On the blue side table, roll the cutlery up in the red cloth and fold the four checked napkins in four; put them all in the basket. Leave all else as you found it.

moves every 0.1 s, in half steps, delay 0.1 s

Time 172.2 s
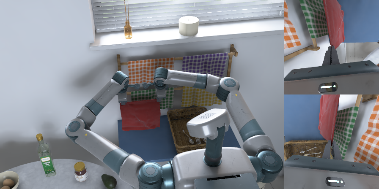C535 R520774623496589545491455589008e605724571 L468774618495590544508545411002e423743525

R501516520 L499512521506500500500
R502520508 L501516510
R504522499 L502522499
R504528493 L502526493498500501500
R505532488 L502530491
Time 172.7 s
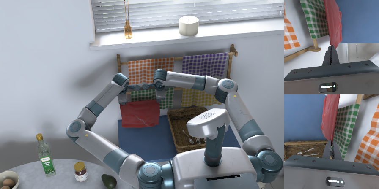C535 R520778626496589546492454588008e604727572 L468778621496588546509547412002e423745525

R505536486498500501500 L503534489496500501500
R506536484496500499500 L502536485496500501500
R506536478494500500500e501516504 L503536479494500500500
R506538469491500498500 L503536472492500500500
R507540463491500498500 L505538465492500500500
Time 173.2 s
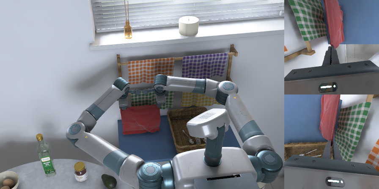C535 R520785623496590544491456589008e605731573 L468785619496590544508544411002e422748524

R507540459489500499500 L506540461492500500500
R509542456489500499500 L507540457491500498500e488514487
R508540454490500501500 L506542453489500499500e488510485
R508542452492500500500 L505542451489498499500
R508540452491500498500 L506542453490498501500
